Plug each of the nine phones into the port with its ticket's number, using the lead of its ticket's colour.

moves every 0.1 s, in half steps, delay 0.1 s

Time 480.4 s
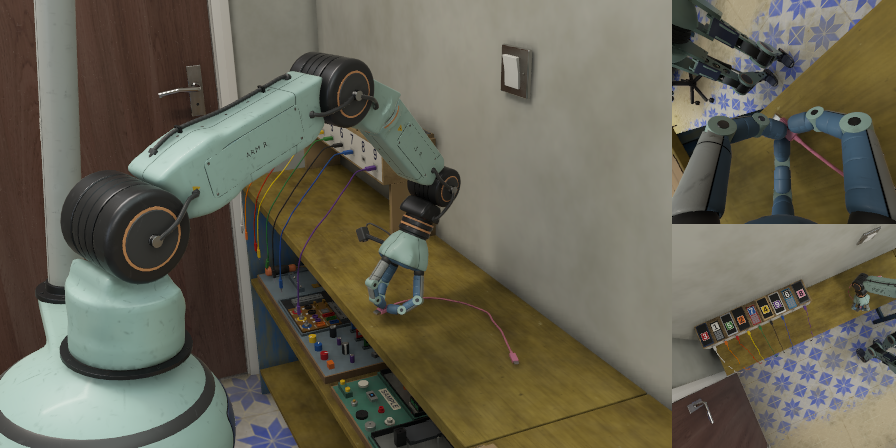C522 R513670557460585466564553555008t500494630i514505632m485506632e495558530

R519500451500462500500
R519500453498464500500
R519500455498462498500
R517500457498462498500
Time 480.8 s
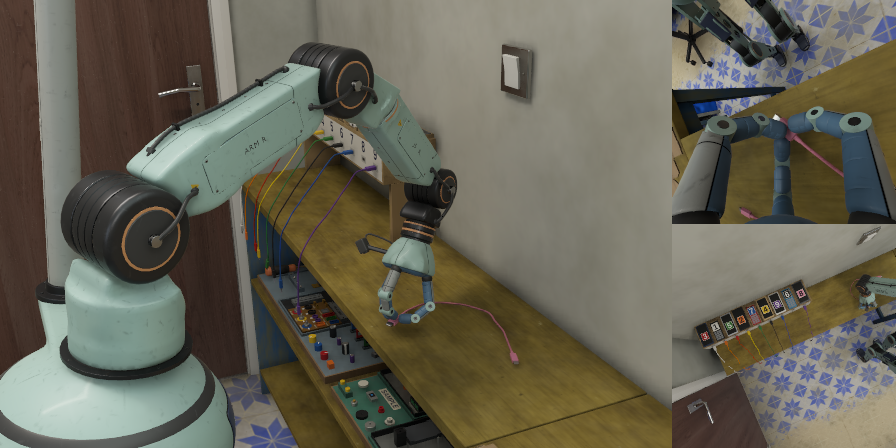C522 R518670547471585456546553571008t500494630i514505632m485506632e495554528

R515500461500462500500
R518500463500462500500
R518500465498464500500
R516498467498464498500
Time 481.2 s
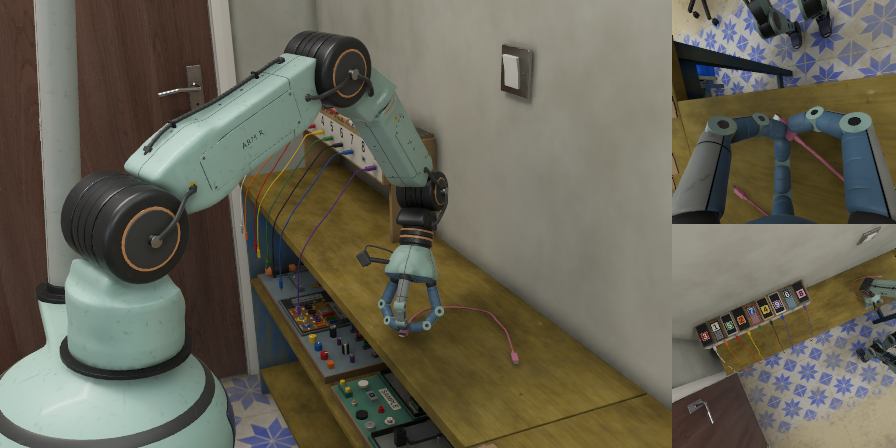C522 R522670538484585449525553581008t500494630i514505632m485506632e494550527

R516500465500462498500
R516500465500462500500
R516500467500462500500
R516500465500462500500
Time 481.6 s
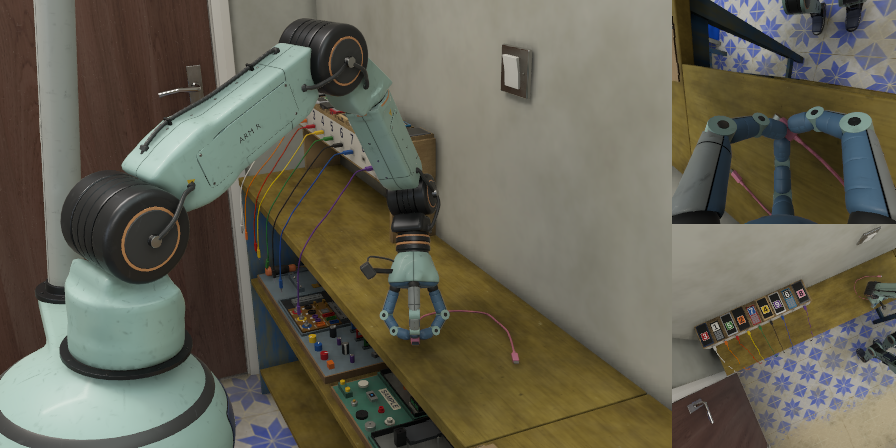C522 R526670530499585447501553585008t500494630i514505632m485506632e493545525

R516498465500462498500
R516500465498464498500
R516500465498462500500
R516500467500462500500
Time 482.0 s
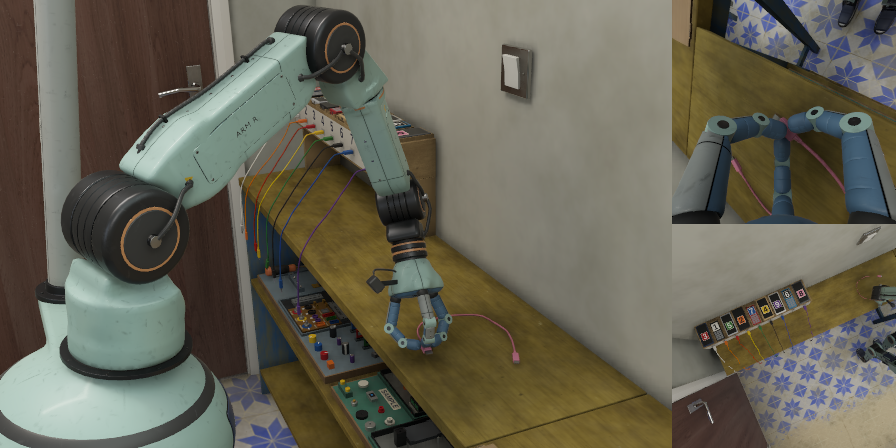C522 R530670523514585449477553581008t500494630i514505632m485506632e492540522

R518498471500464500500
R518500475500464500500
R519500485500462498500
R522500493500462498500
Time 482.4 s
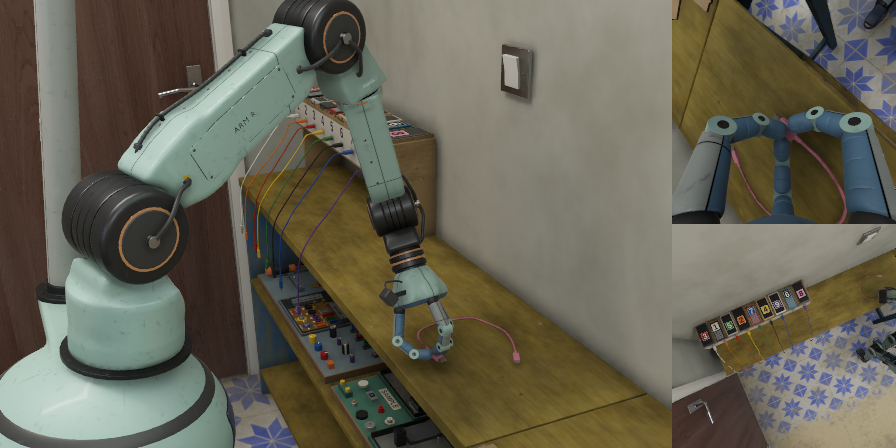C522 R534670518528585455455553572008t500494630i514505632m485506632e492537519

R522500501500462500500
R525500508500462500500
R525500512500464498500
R525500514500464498500
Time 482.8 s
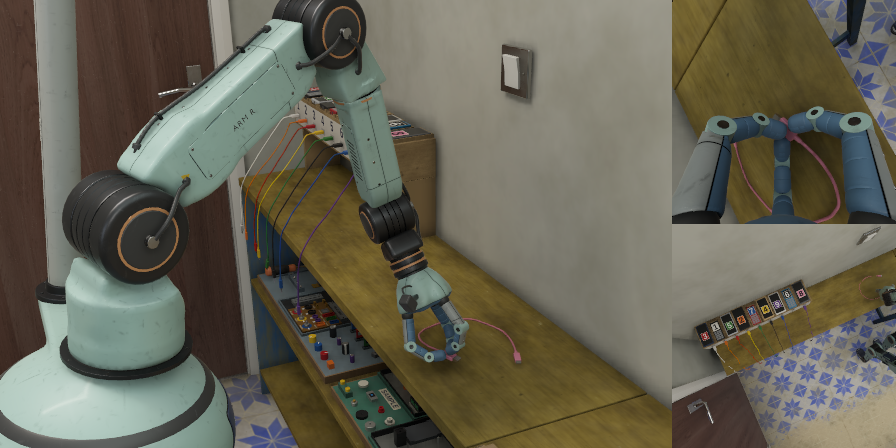C522 R540670519539585465437553557008t500494630i514505632m485506632e493535517

R525498512500462500500
R525498512500462500500
R525500512500462500500
R525500512500462498500
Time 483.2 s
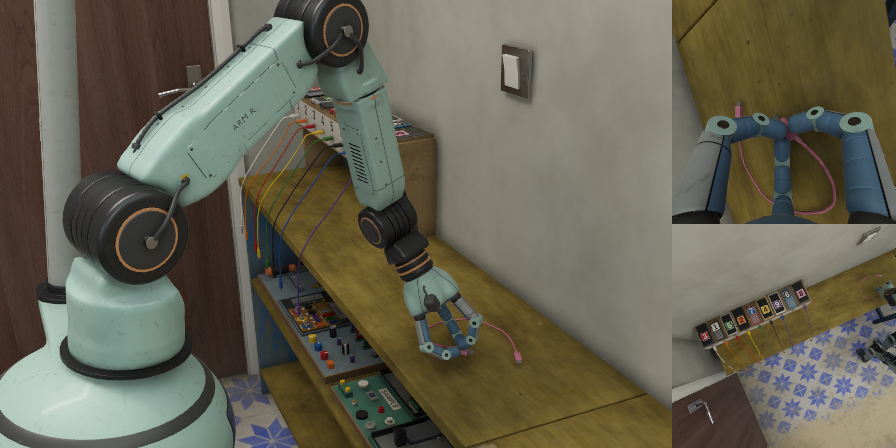C522 R545670522547585477423553537008t500494630i514505632m485506632e494534515

R527500512500462498500
R527500512500462500500
R527500512500464500500
R525500512500466500500
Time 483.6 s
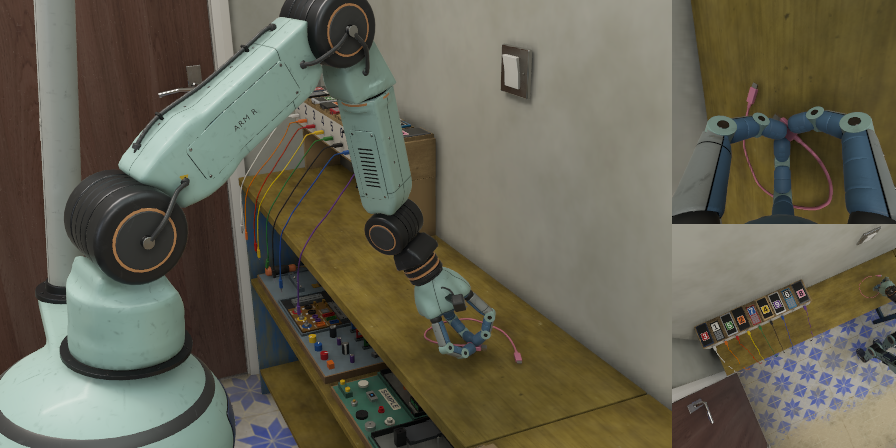C522 R551670525552585491416553514008t500494630i514505632m485506632e496534512

R521500511500470500500
R517500509500476500500
R512500505502484500500
R506500504502490498500
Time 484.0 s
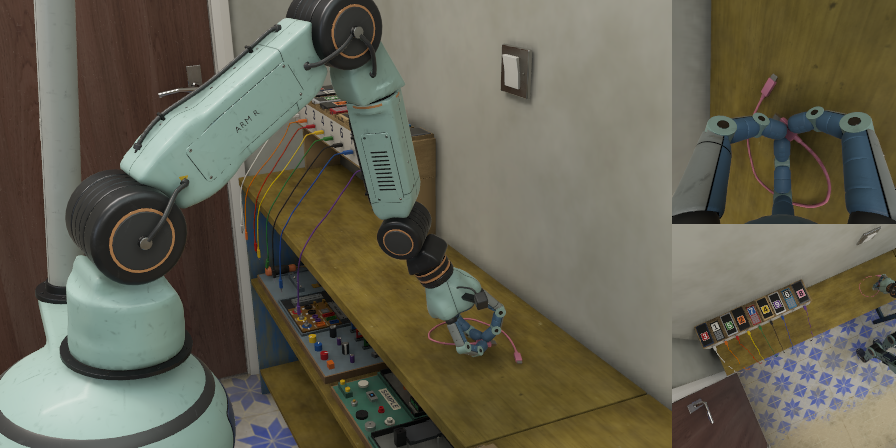C522 R555670527553585501415553499008t500494630i514505632m485506632e498534509

R502500502500494500500
hold
hold
hold
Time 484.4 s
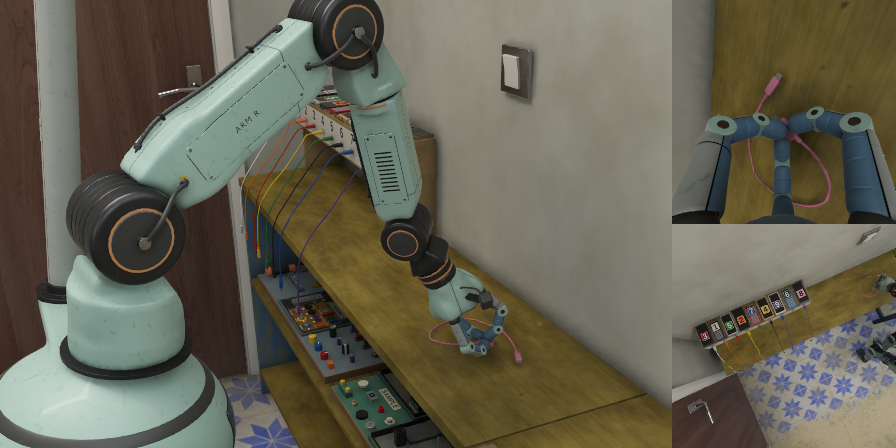C522 R555670528553585502415553497008t500494630i514505632m485506632e498534509

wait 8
R502500500
R506500498500498500500
R512500495500496500500
R524502492500494498500
R531504488500492498500
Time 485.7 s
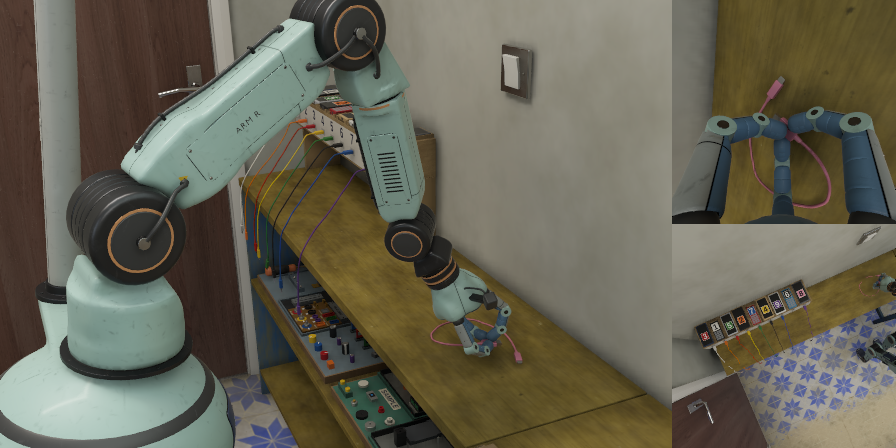C522 R558670527553585503415553494008t500494630i514505632m485506632e500535507

R535506488500490500500
R537504488500490500500
R532506492500494500500
R526508496500496500500
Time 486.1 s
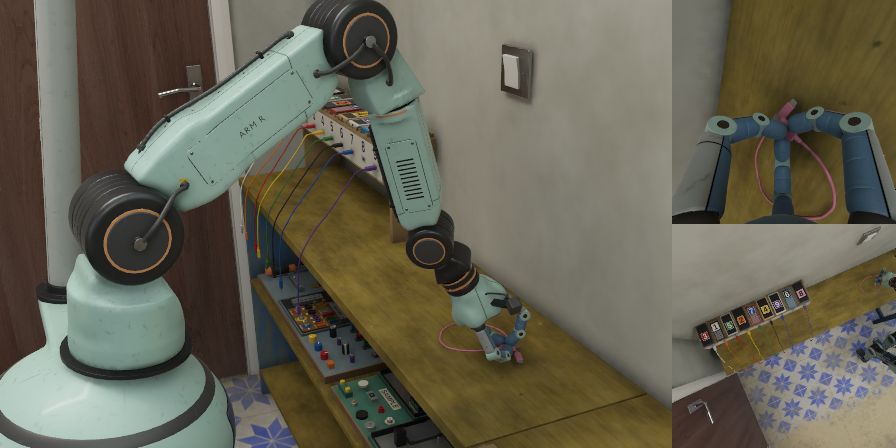C522 R566672524553585507416553489008t500494630i514505632m485506632e503537504

R520508499
R516506501
R510504501
R506504502
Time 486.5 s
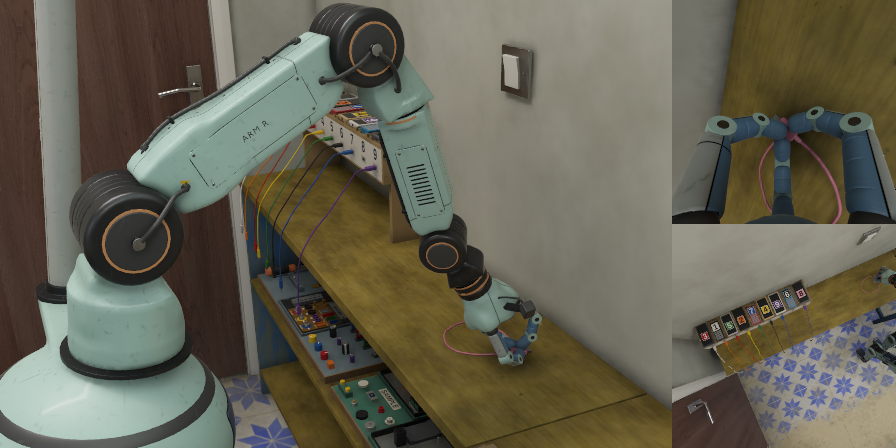C522 R569673524553585507416553488008t500494630i514505632m485506632e505540503

hold
hold
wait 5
Rm505500498
Rt500495501i498501498m502501499
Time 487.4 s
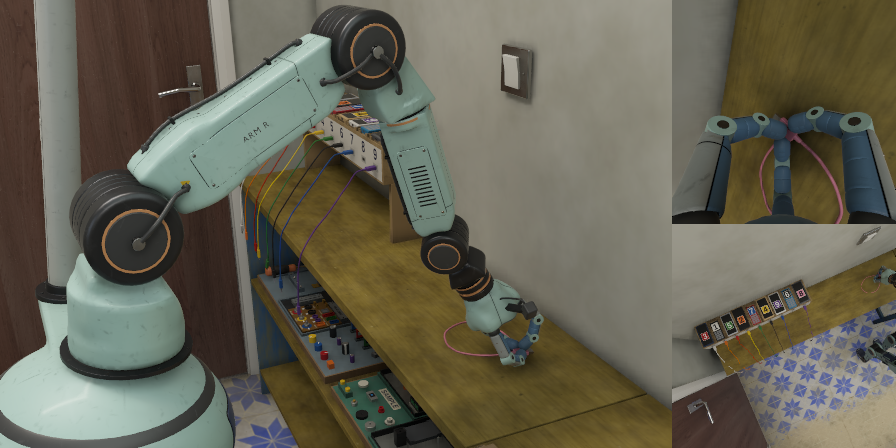C522 R569673525553585507416553488008t500494630i514505632m485506632e505540503

Rt500488502i503504500m498504500
Rt500485502i505505500m496505500
Ri506505501m495504501
Ri503503501
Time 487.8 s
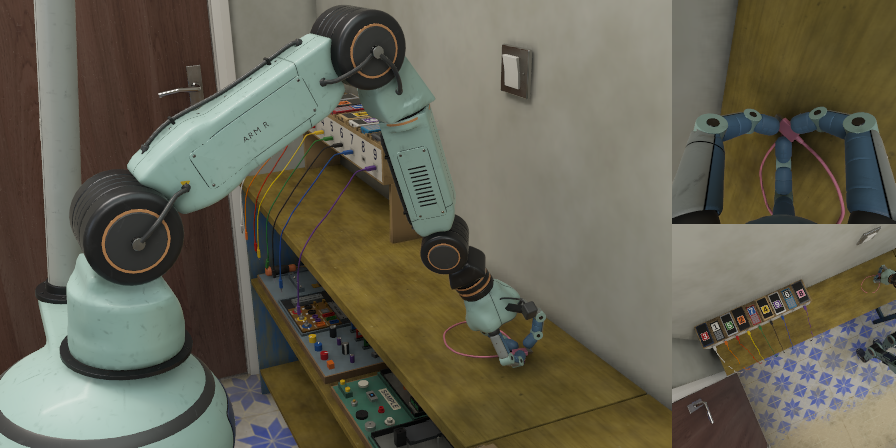C522 R569673525553585507416553488023t500481632i517509632m483510632e505540503

Rm499501500
Ri501501500
hold
hold
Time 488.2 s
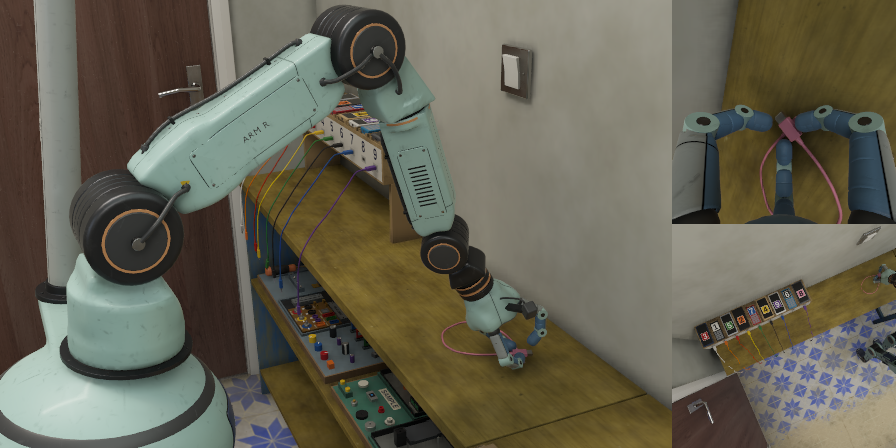C522 R569673525553585507416553488028t500478633i519511632m481511632e505540503

Ri501501501
hold
R500498500
R498496500
